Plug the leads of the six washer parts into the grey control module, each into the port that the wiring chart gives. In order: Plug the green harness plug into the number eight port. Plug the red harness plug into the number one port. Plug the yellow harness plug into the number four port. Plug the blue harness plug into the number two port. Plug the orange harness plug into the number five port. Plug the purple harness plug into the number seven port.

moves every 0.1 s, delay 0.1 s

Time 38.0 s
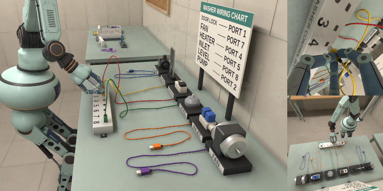C526 R451614488566574511573433513007t500494642i514505646m486505646e391493526

R500505500t499500500
R500506500
R500506500
R500505500
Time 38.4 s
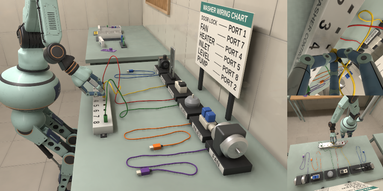C526 R451616489566574511573433513007t500494642i514505646m486505646e392494525

R500505500t500499501
R500506500i472495483
R500507499m528496483
R500507499
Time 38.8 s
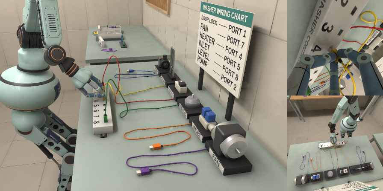C526 R451618489566574511573433513008t500494643i514505646m486505646e393496524

R500507500
R501507500
R501508500
R501509500
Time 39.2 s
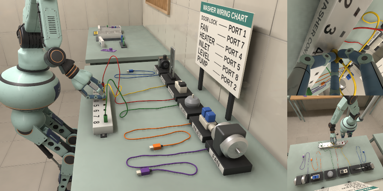C526 R451620489566574511573433513009t500493643i514507646m486507646e394497522

R501509500
R501508500m527494484
R501509500m527494484
R501500499t500509494i478487486m522487486
